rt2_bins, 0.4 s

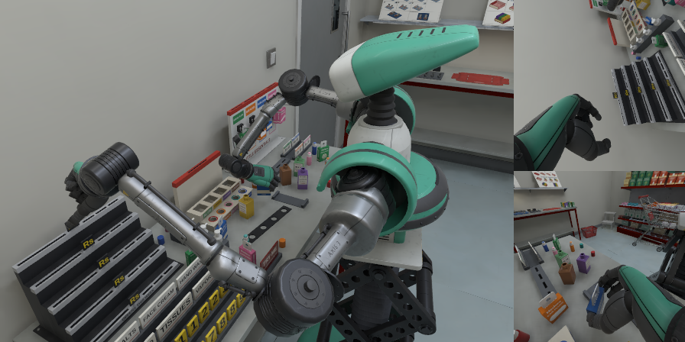R 402 -247 928, 18 -57 -80, -95 -31 0, 47, tips 15 15 124, 21 77 125, 4 77 125, -12 71 122, -28 73 109. L 536 452 1249, 64 27 -72, -38 92 1, 24, tips 15 -20 124, 15 -74 126, 6 -43 74, -10 -40 66, -22 -39 59. Base. Camera 12 887 1675, 30 -81 -51, -94 -33 -3

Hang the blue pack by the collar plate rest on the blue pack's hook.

0 127 97 174 128 129 148 170 128 128 128 128 128 128 128 128 128 128 128 128 128 128 128 128 128 128 128 128 128 191 128 128 128 128 128 128 128 128 128 128 128 128 128 128 128 128 128 128
